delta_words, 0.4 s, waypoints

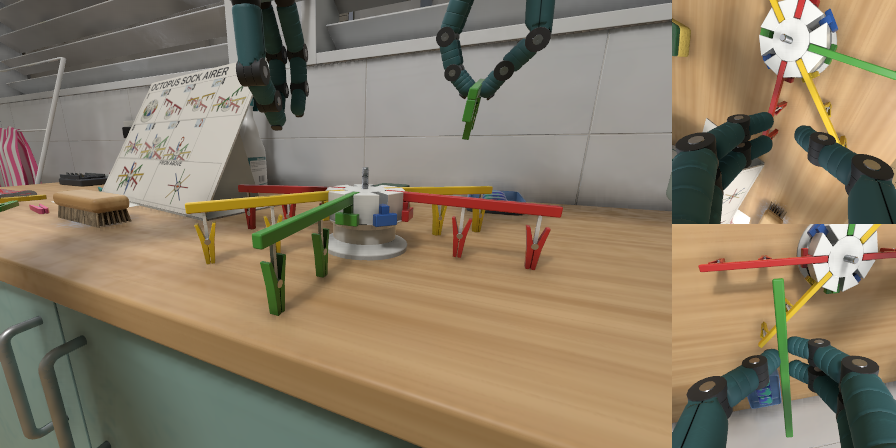R 151 -67 350, -3 96 29, -90 -16 41, 3, tips 0 -11 146, 12 10 147, -12 10 147. L -55 -39 327, 9 92 38, -17 39 -91, 18, tips 0 18 146, 12 -17 146, -12 -17 147. Base. Head 0 14. Camera 1003, 0 25 97, 100 0 0

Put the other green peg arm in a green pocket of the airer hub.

R left 77 down 20 away 47 tipnear 14 close 3t500511494i500490496m500492496 L left 26 up 16 away 31 tipaway 15 cw 33 tipleft 14 open 1t500500500i500499500m500500500 B500500500
